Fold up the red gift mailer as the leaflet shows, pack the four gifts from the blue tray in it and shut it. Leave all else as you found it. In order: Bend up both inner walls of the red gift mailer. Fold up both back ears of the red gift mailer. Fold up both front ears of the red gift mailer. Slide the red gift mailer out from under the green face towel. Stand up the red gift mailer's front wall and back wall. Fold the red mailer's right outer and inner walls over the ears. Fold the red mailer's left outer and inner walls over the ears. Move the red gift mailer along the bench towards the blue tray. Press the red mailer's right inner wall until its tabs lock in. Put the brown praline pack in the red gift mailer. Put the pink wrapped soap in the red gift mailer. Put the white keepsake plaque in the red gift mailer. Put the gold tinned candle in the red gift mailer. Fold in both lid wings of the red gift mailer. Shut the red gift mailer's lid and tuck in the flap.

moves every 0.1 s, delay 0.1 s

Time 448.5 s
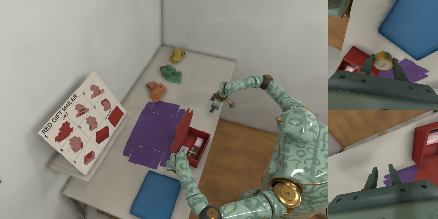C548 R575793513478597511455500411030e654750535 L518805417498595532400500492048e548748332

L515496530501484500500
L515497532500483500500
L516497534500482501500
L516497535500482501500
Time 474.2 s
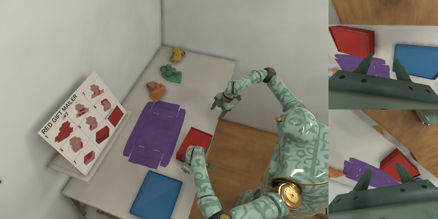C548 R576778492471596498547513413068e652735533 L533782409495595530445522420060e553732322

hold
hold
hold
hold
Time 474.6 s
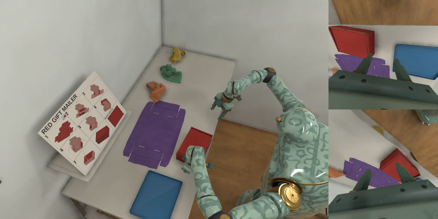C548 R576778492471596498547513413068e652735533 L533782409495595530445522420060e553732322

done
